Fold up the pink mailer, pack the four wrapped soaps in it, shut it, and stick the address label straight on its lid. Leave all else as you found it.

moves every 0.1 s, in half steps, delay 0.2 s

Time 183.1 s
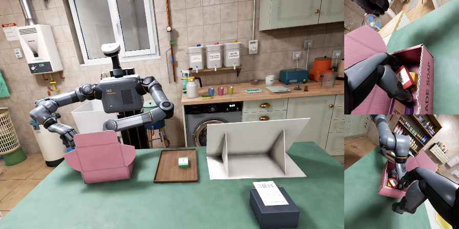C521 R356612473516599495594483470060t517508623i527585625m506585625r484585621e278576555 L393638460512599488570500572083t516503624i528404625m506404625r487459567e481594530

L552442508500492500500
L588476515503486501500
L607494518503486501500e575488545
L610496519500486500500e575484553
L606496519500486500500
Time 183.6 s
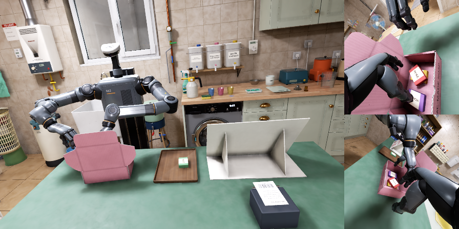C521 R356613473516599495594483470060t517508623i527585625m506585625r484585621e278576555 L407623462512599489565500576083t516503624i528404625m506404625r487459567e494588535

L606496519502484499500
L605494518502484499500
L606496517502484499500i500499500m500499500
L607504511502482499500
L607512504500478500500
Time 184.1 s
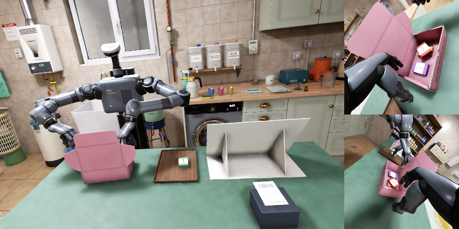C521 R356612473516599495594483470060t517508623i527585625m506585625r484585621e278576555 L433621466514599491555500584083t516503624i528404625m506404625r487459567e509585549

L608516498500474500500e532474553
L606518495502474499500e525470543
L606518495502474499500e520474540
L607518497500472500500
L607518497500472500500
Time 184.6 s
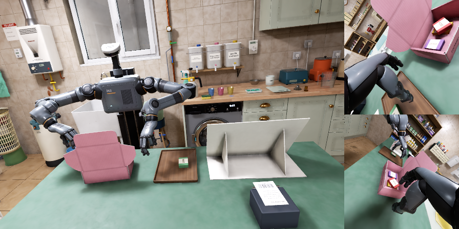C521 R356612473516599495594483470060t517508623i527585625m506585625r484585621e278576555 L462624467515599494536500593084t516503624i528403625m506403625r487459567e520578564

L607518497499472498500
L607518497501474497500
L600518497502476499500
L561510497500484500500
L520504501
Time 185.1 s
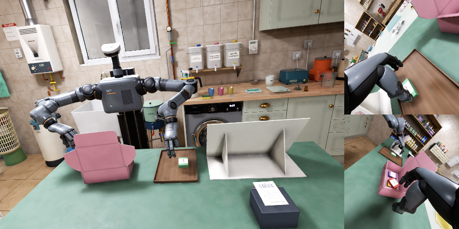C521 R356612473516599495594483470060t517508623i527585625m506585625r484585621e278576555 L495629466516599499509500600084t516503624i528403625m506403625r487459567e524573574

L500500500
hold
L498504501
L498526501500498500500
L497550499499496498500
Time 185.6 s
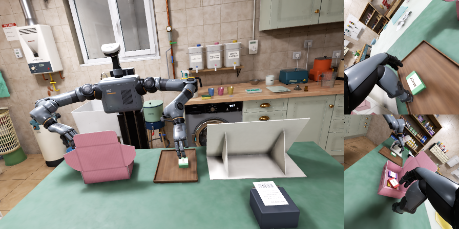C521 R356612473516599495594483470060t517508623i527585625m506585625r484585621e278576555 L500630466516599500504500600084t516503624i528403625m506403625r487459567e524573575

L497558499499496498500
L497554499499496498500
L500550500
L501540502
L501524502
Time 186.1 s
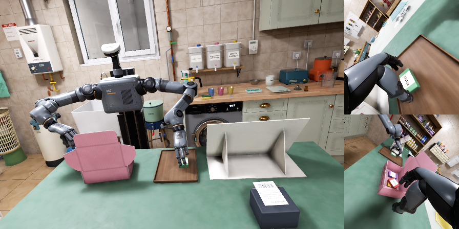C521 R356612473516599495594483470060t517508623i527585625m506585625r484585621e278576555 L499644466517598500501500600084t516503624i528403625m506403625r487459567e522581574

hold
L498502501
Lt500499500i500503500m500503500
Lt500498500i500502500m500502500
Lt501490501i500505501m500505500r500500498
